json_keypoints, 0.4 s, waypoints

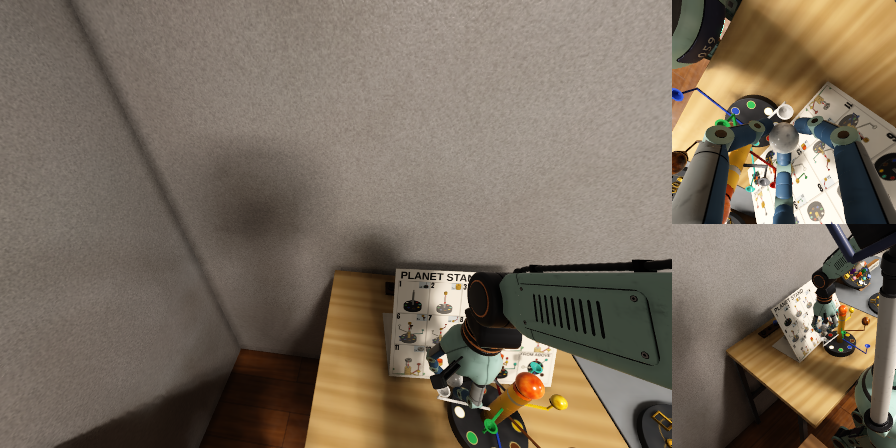R 281 16 200, -1 0 -100, 98 19 -1, 29, tips 0 -22 146, 19 11 147, -20 11 146. Base. Camera 57 221 733, 79 10 -61, 12 -99 0
{"arm": {"points": [282.4, 16.5, 320.3, 257.3, 11.4, 200.6, 305.3, 20.5, 200.1], "thumb": [0.0, -22.2, 146.3], "index": [19.2, 11.3, 146.8], "middle": [-19.7, 11.5, 146.2]}, "base": [0.0, 0.0, 0.000]}

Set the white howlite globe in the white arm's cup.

{"arm": {"points": [280.0, 17.3, 319.3, 262.3, 13.5, 199.5, 296.1, 19.9, 199.2], "thumb": [0.0, -19.2, 145.3], "index": [15.2, 7.3, 144.8], "middle": [-16.7, 9.5, 145.2]}, "base": [0.1, 0.0, 0.000]}
